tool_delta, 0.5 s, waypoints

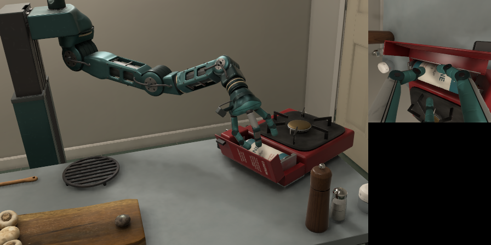R 173 573 1056, 27 91 -33, -12 37 92, 69, tips 0 -20 153, 23 13 156, -71 41 151. Camera 1547, -3 43 90, 100 7 0

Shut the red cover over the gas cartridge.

R553470459492481500490i492496497m504497502
